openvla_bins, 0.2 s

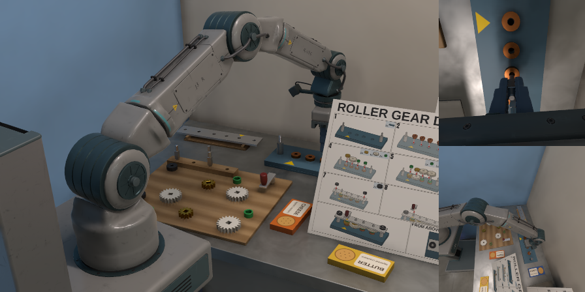R 276 1 1548, 5 89 45, 42 -43 80, 9. Base. Camera 765, -5 -90 -44

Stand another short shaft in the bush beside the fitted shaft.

128 132 130 127 128 129 0 128 128 128
